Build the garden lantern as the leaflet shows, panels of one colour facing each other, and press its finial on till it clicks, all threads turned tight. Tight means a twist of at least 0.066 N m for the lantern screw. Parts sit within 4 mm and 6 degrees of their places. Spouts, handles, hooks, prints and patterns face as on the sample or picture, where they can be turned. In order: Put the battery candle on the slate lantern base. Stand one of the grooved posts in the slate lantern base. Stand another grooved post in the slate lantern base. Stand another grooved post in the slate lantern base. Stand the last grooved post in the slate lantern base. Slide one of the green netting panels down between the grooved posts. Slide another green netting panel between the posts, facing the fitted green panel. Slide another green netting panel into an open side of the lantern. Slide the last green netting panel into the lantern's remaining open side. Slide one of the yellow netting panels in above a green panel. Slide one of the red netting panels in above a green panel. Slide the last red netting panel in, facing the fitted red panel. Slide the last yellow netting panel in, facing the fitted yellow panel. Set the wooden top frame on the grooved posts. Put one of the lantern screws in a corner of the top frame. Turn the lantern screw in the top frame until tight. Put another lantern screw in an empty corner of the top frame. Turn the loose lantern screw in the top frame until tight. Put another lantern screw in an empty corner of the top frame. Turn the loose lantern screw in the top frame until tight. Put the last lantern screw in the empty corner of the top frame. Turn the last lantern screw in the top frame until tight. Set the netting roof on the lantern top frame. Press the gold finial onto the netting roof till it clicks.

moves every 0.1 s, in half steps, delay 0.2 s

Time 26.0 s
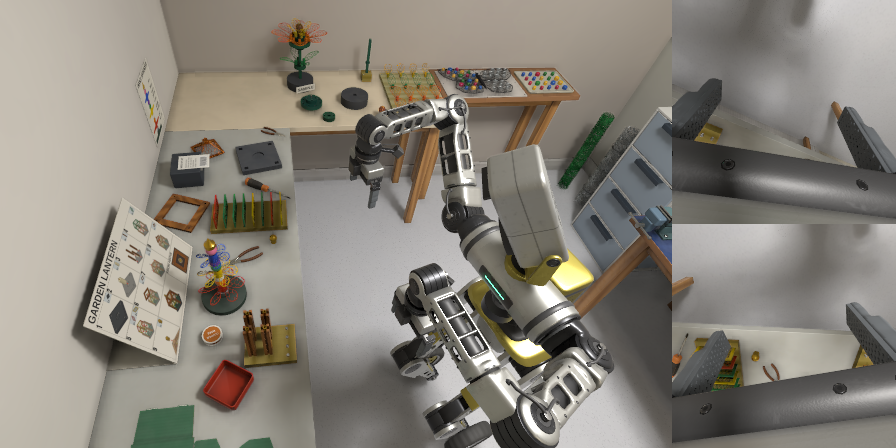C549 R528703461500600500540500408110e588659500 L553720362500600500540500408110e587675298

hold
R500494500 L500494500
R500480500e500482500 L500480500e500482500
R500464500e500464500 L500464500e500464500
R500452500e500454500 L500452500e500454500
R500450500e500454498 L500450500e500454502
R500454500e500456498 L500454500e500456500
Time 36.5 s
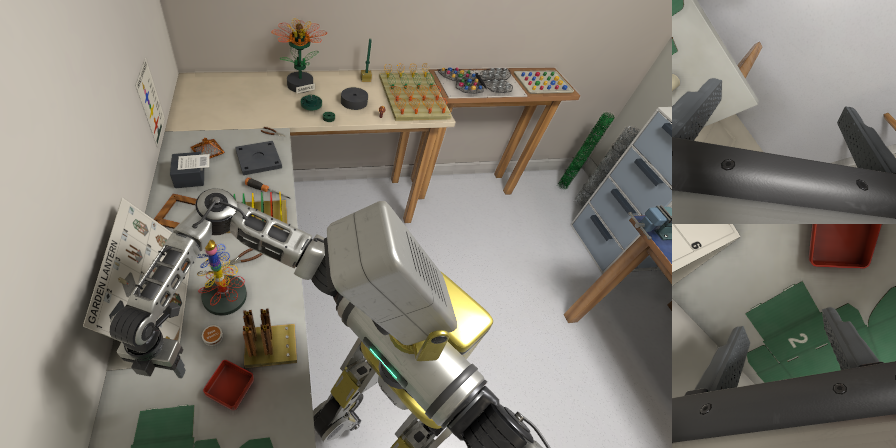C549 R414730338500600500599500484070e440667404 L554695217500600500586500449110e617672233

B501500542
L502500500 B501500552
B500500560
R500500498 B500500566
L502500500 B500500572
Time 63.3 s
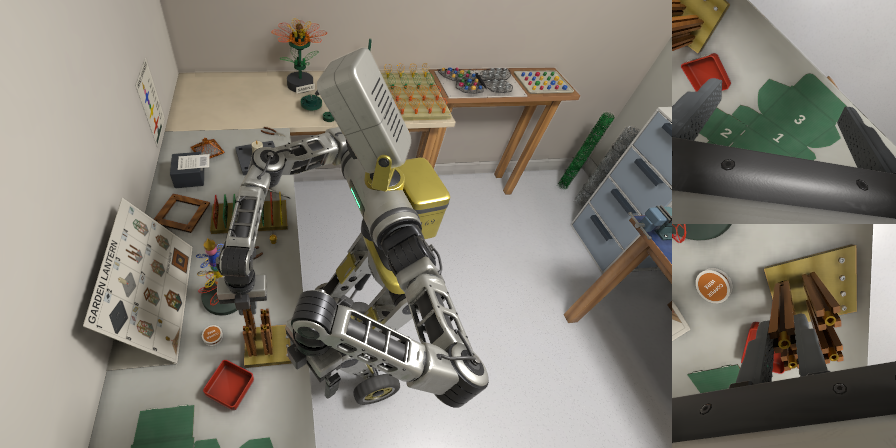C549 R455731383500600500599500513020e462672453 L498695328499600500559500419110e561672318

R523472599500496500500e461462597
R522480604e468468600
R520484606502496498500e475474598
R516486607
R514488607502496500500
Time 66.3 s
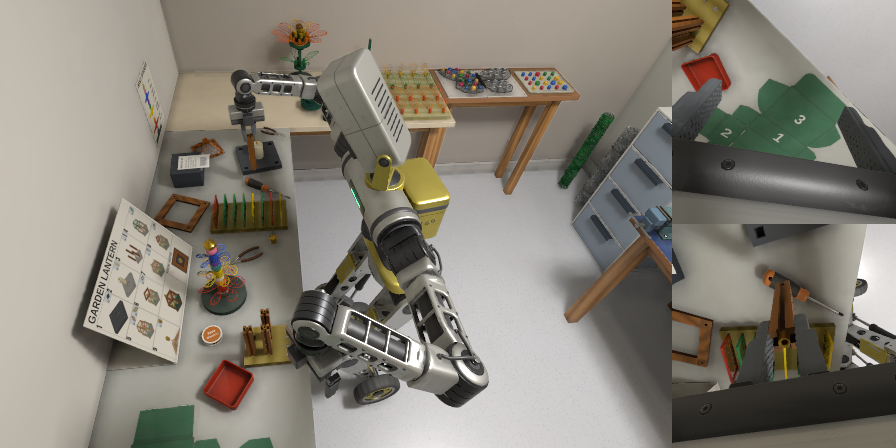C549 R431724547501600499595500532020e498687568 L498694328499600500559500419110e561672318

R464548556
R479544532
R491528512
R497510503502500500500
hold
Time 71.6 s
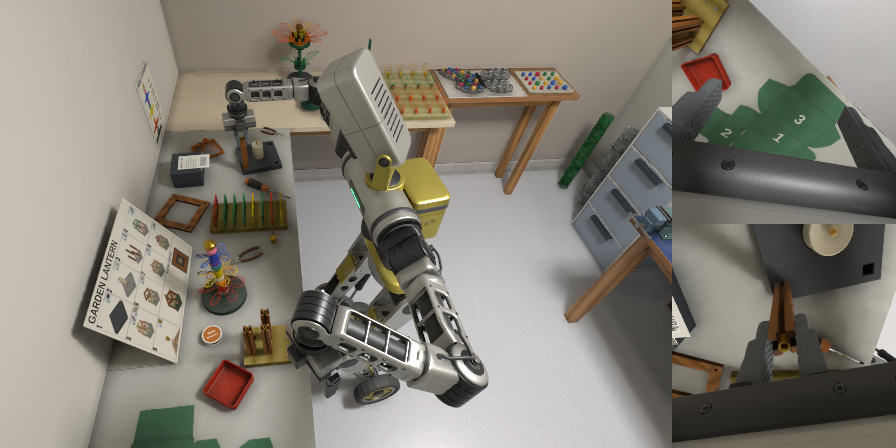C549 R423742559500600500594500534020e494687567 L498694328499600500559500420110e561672318

hold
hold
hold
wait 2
R500480500
R501456496
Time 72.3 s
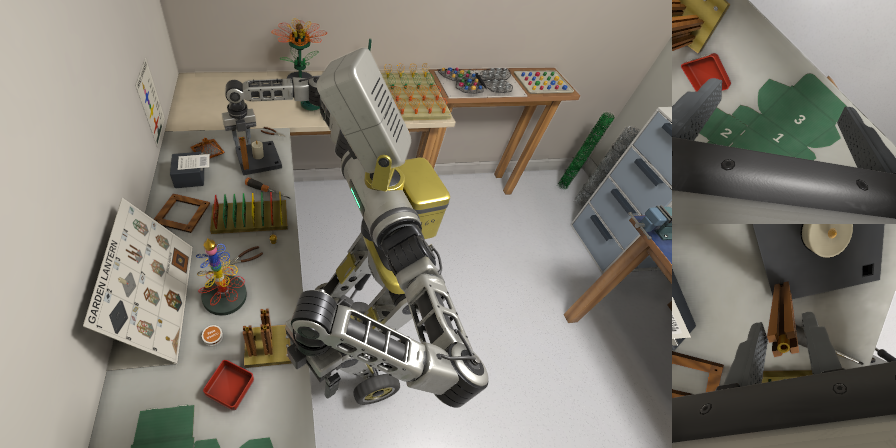C549 R423742559500600500594500534034e495687567 L498694328499600500559500420110e561672318

R503442479
R509440457500502500500
R516456429502504500500
R520474407
R522486399500504500500
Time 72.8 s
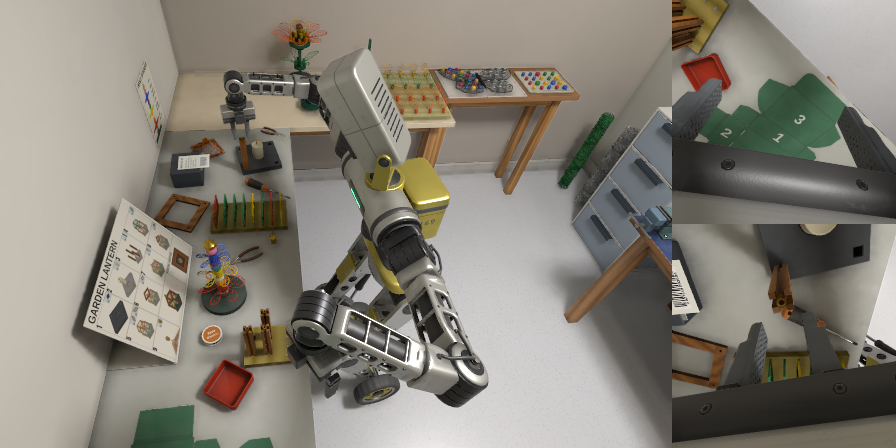C549 R425729548500600501595500532034e494686567 L498694328499600500559500420110e561672318

R523490396
R525492396498504500500
R523494394
R523496396500504498500
R523496396500504498500e455482473
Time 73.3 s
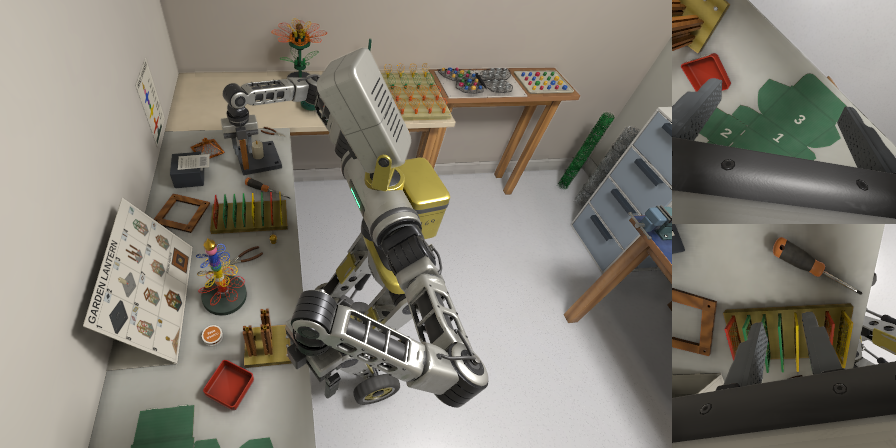C549 R431726522499600500596501529034e489685564 L498694328500600500559500420110e561672318

R523496396500504500500e453478472
R523496396498504500500e446478463
R523498396498504498500
R523498396500504498500
R523498394500504500500
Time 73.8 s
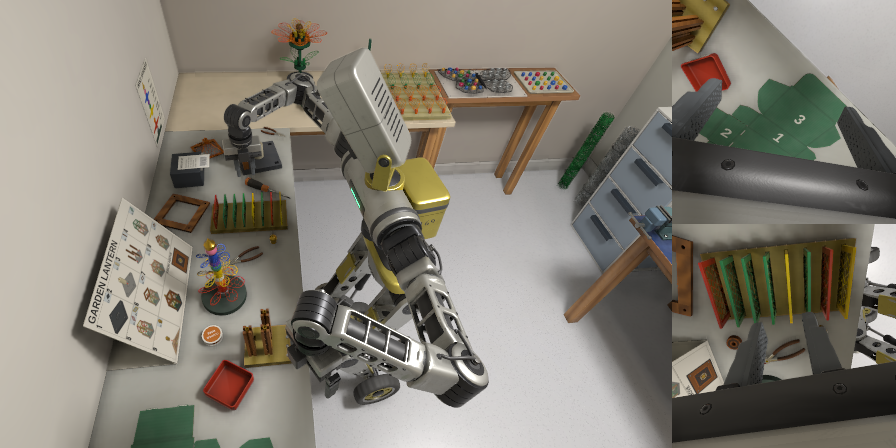C549 R438725494500600500597500526034e475679555 L498694328499600500559500420110e561672318

R523500394
R523500396498504500500e442480425
R523500396e447476420
R523498396498504500500e451478413
R523500396500504500500e456482406
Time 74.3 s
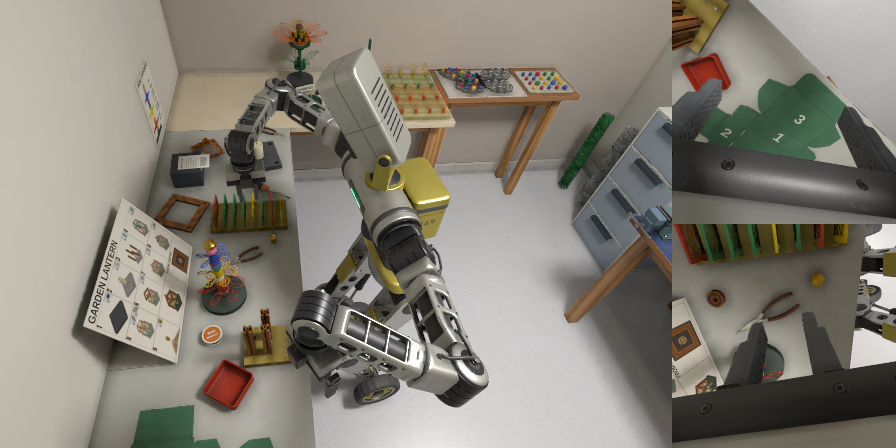C549 R444725465500600501597500523034e458674536 L498694328499600500559500419110e561672318

R523500396500504500500
R523502396
R523502396498504498500
R523502396
R523502396498504500500e493492399
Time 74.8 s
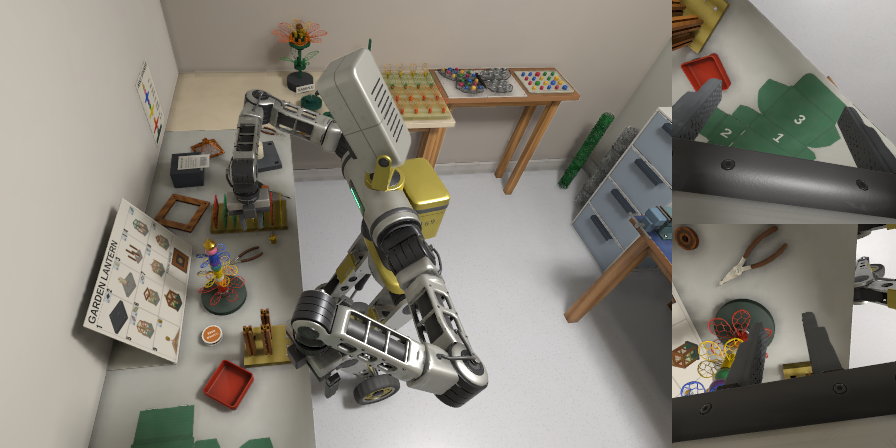C549 R451725437500600501598500519034e449671509 L498694328500600500559500420110e561672318

R523502396e502490393
R523504396500504500500e509496395
R523506396500504500500e516502398
R523508396498504500500e523506396
R521508397498504500500e531508401
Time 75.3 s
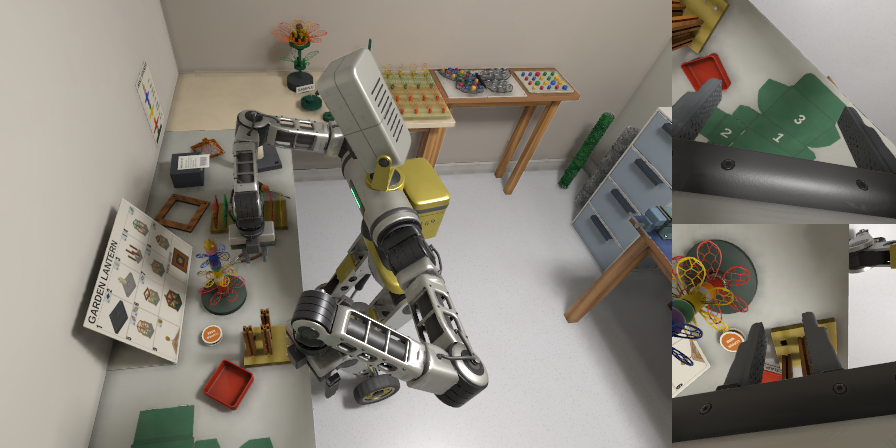C549 R458726409500600501599499516034e450670480 L498694328500600500559500420110e561672318

R520512401
R520518407498502502500
R516522427498502502500
R509524451500502500500
R503516477
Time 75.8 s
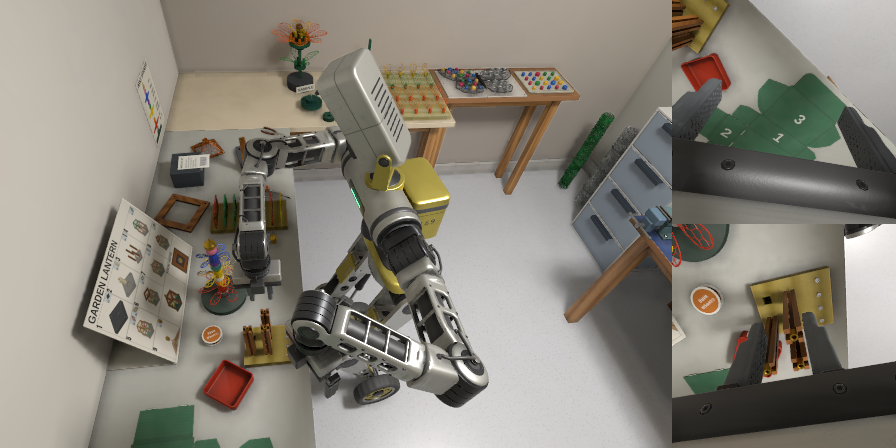C549 R464731382500600501599500513034e460674455 L498695328499600500559500420110e561672318

hold
hold
hold
R502518500498500500500
R503536497
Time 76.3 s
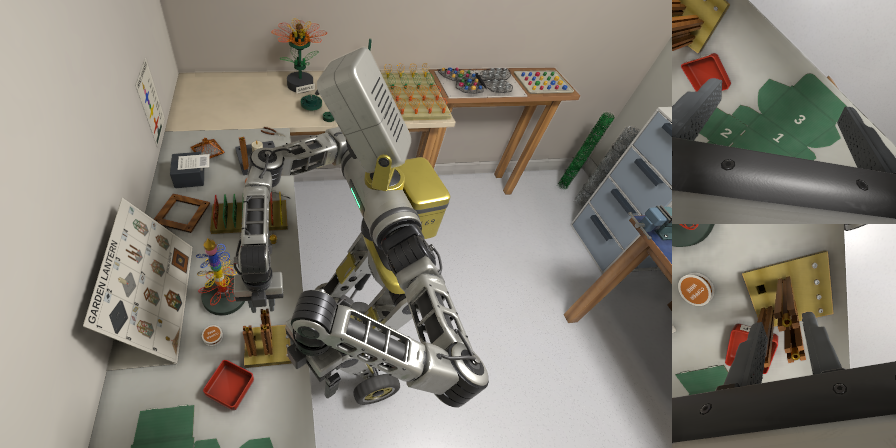C549 R464732381500600501599500512034e462675452 L498694328499600500559500419110e561672318

R504544499498500500500
R500540498e498514500
R498526500
R500508500
hold
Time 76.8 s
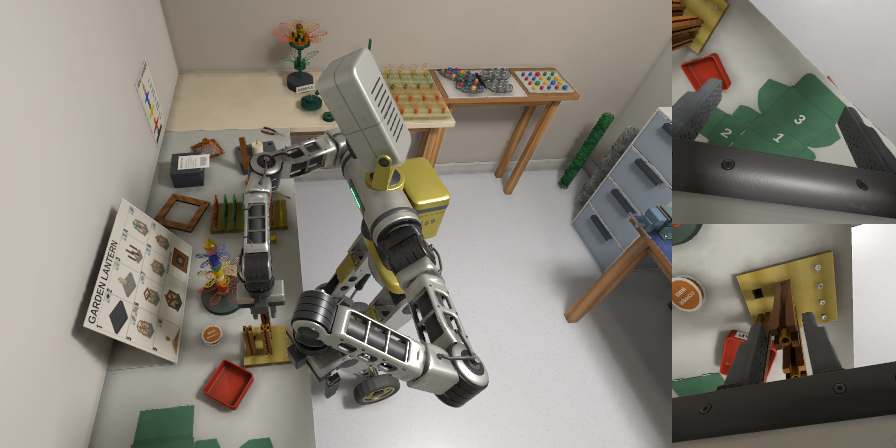C549 R465741380500600499599500512034e461680452 L498694328499600500559500420110e561672318

hold
R500500500500500500476
hold
hold
hold
hold
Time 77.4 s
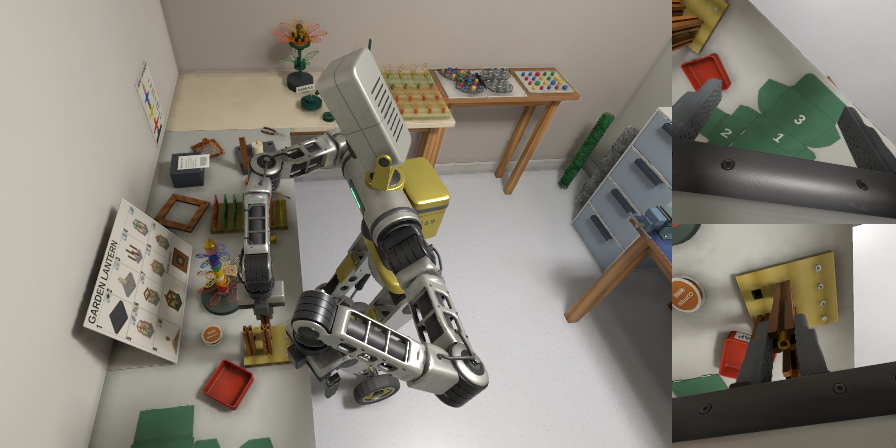C549 R465741380500600499599501512020e461680452 L498695328499600500559500420110e562672318

hold
R500482500
R500462502
R499454513
R498458527
R493464557500498500500
R491470584e461472579
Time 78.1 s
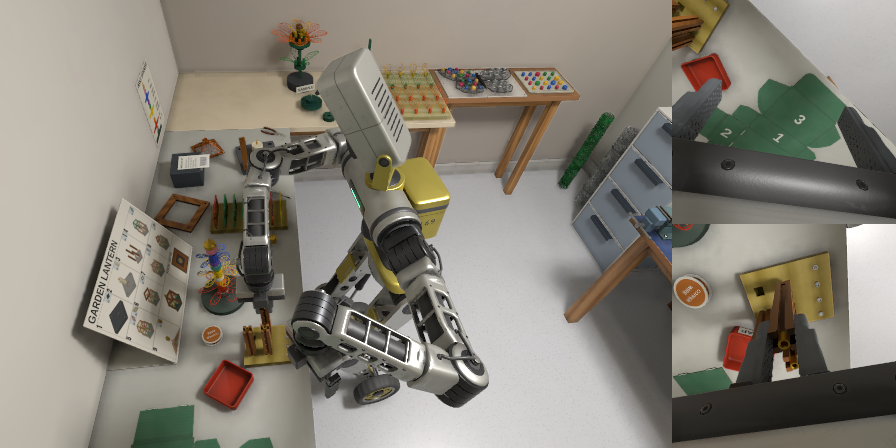C549 R464733383499600499599501512020e459675456 L498695328499600500559500420110e562672318

R488476601502498498500e460474595
R490480607502498498500
R490482607502496500500
R490486607502496500500
R490486607e488494607
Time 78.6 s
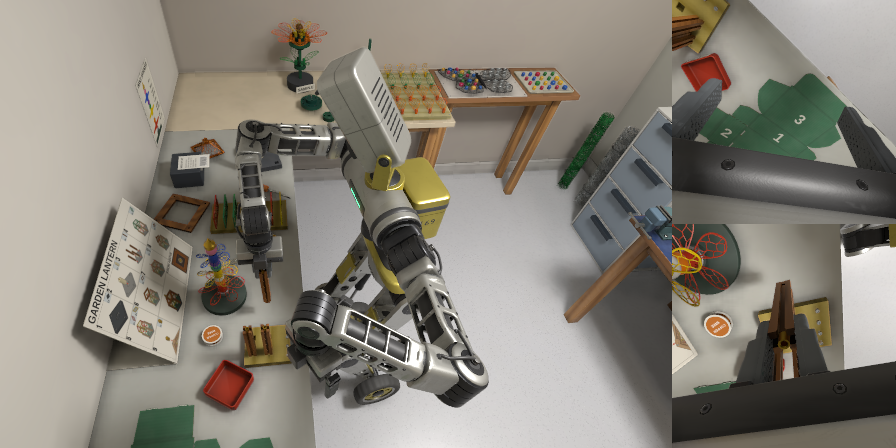C549 R462726409500600499599501515020e450670481 L498695328499600500559500420110e562672318

R488488609502498500500e496492610
R488488609502496500500e505496610
R490490607e512500608
R490490607500496500500e521506610
R488490609e531508610
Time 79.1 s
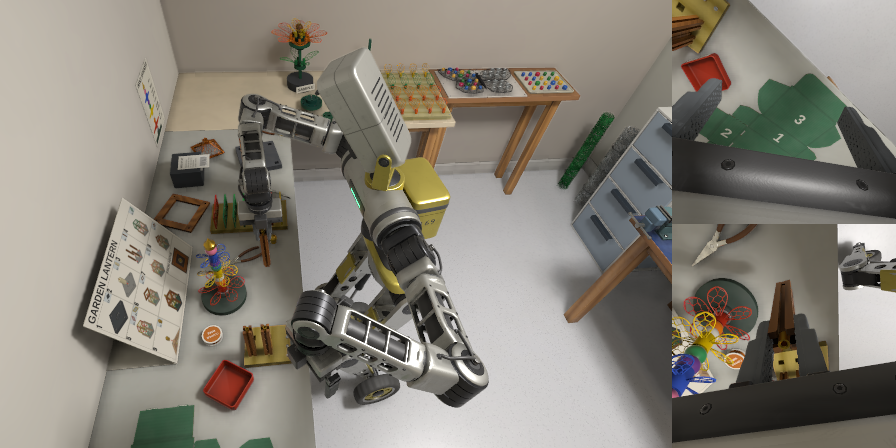C549 R458723441500600499598500518020e449669510 L498695328499600500559500420110e561672318

R488490609502498500500
R490490607502496498500
R490492607
R490492607502498500500
R490492607502496500500
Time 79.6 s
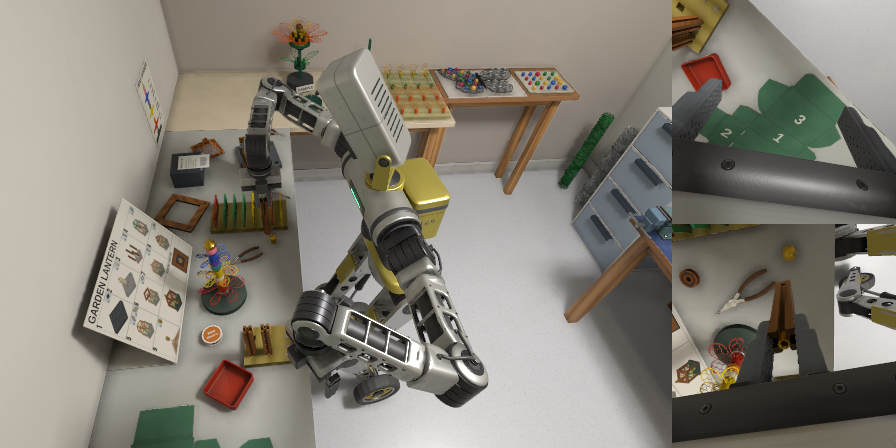C549 R455720467500600499598500521020e461673540 L498695328499600500559500420110e561672318

R490490607
R488492607500498500500
R488492607500498500500
R490492607502496500500
R490492607
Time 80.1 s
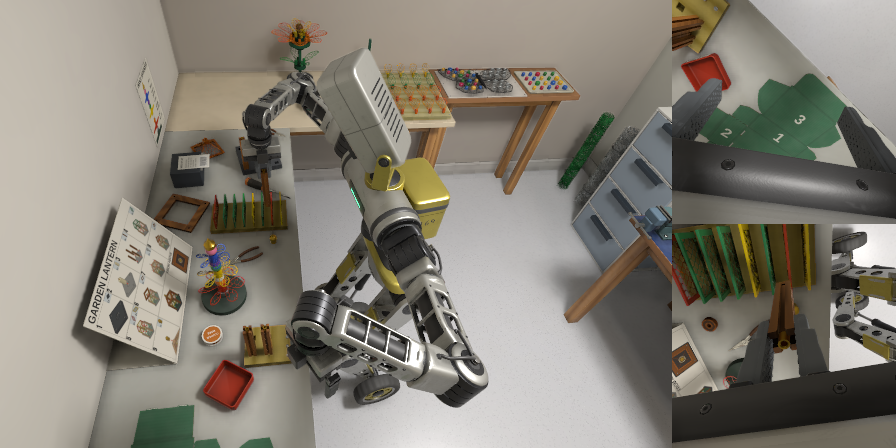C549 R452718499501600499597500524020e482681560 L498694328499600500559500420110e561672318

R488492607502498502500
R488492607502496500500
R488492607502496500500
R488492607e550520511
R490492607500498502500e543522507
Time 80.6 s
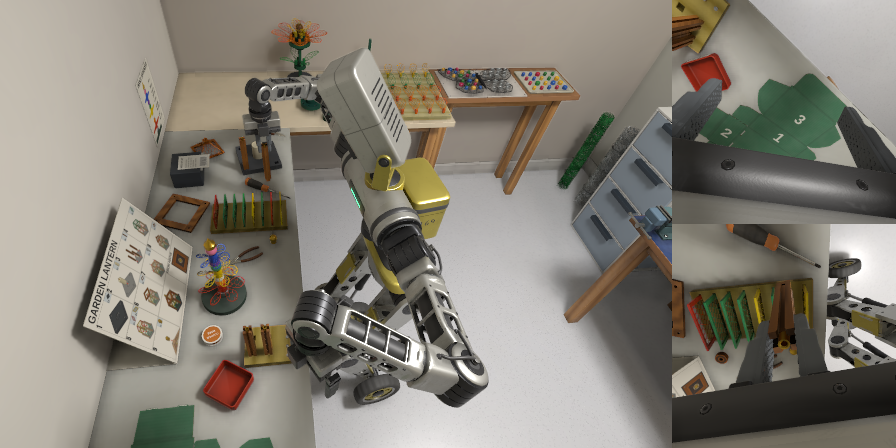C549 R449716526501600500596499526020e501687569 L498695328499600500559500420110e561672318

R489492605500496500500
R487494606
R488496607502496500500
R488498607e517488504
R486502608502498502500e515476503 Le502500500
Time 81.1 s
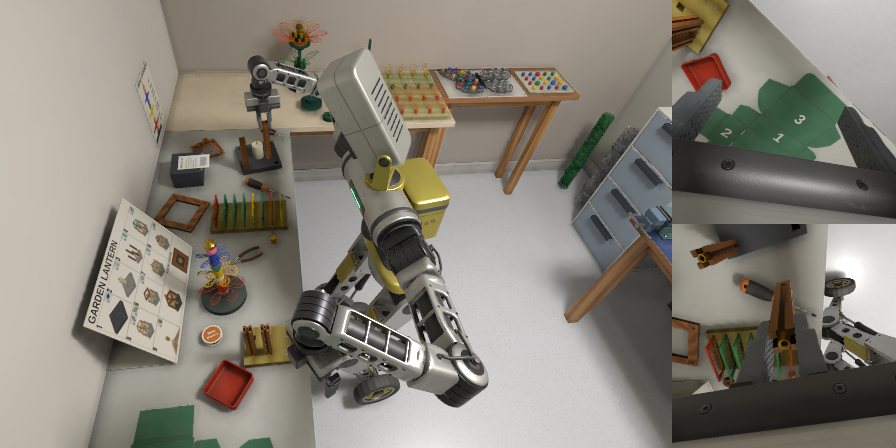C549 R447714555501600499596499529020e510690571 L498695328499600500559500420110e561672318

R485510606502496502500e506476501 Le498500500
R485516606e496488499
R486526602502498502500
R487540595502498502500
R488560583502496502500
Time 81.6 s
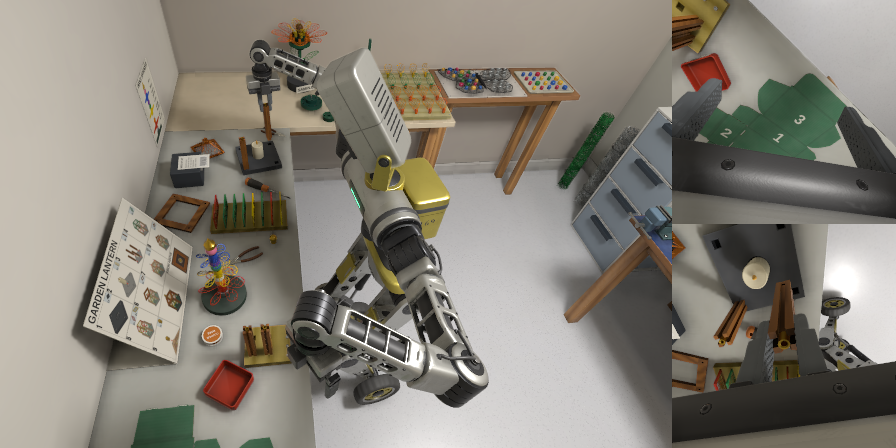C549 R444718583501600499595499531020e510686571 L498694328499600500559500420110e561672318

R488572564
R491568539
R494554518
R497530505
R500510500500500500500
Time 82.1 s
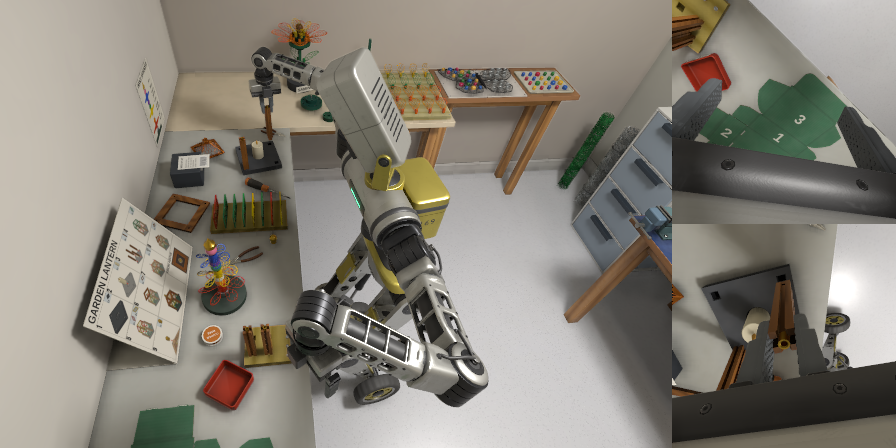C549 R442735598501600500594499533020e508686570 L498694328499600500559500420110e561672318

hold
hold
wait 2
R498500498
hold
R498500498
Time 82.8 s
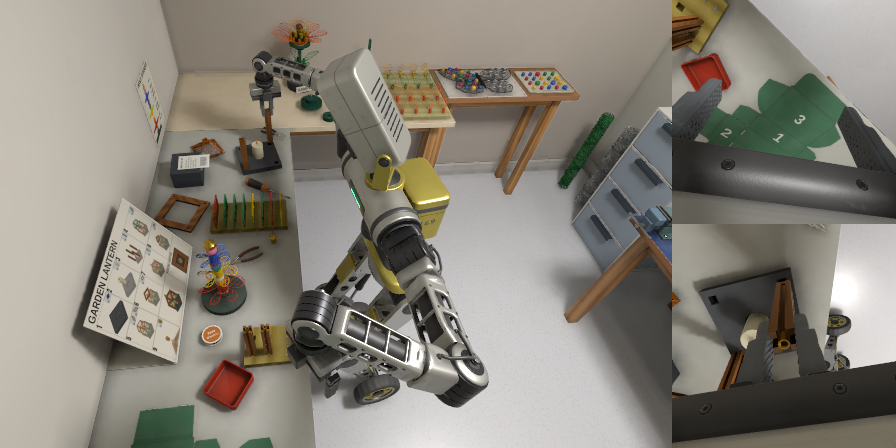C549 R442735598500600500594500533020e508686570 L498695328499600500559500420110e561672318

hold
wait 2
R500502500
R498506502
R498508502
R498510500
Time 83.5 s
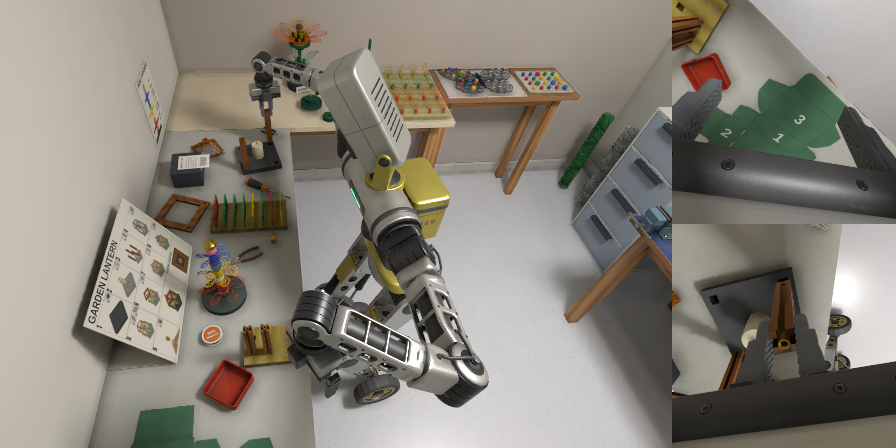C549 R441736598501600500594499533020e508686570 L498695328499600500559500419110e561672318

R498510500
R500510500
R500510500
R500510500
R500512500
